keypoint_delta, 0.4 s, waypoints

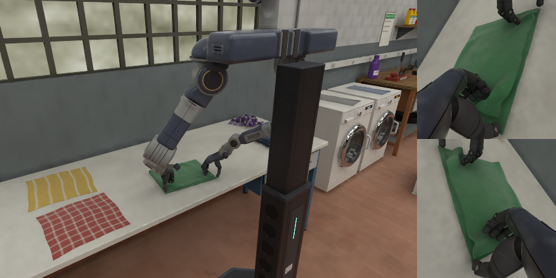R 19 788 1343, -3 100 0, -96 -3 27, 50, tips 15 14 124, 21 79 125, 4 79 125, -13 80 122, -28 82 110. L -201 787 1227, 1 100 3, -23 3 -97, 53, tips 15 -13 124, 22 -81 126, 4 -81 125, -13 -81 121, -28 -84 109. Base. Camera 1611, 0 40 92, 100 0 0

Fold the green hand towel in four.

R506473499505500498497499502t500499500i500501500m500500500r500501500l500501500 L499474494499500494501499507t500502500i500497500m500496500r500498500l500498500 B500500500
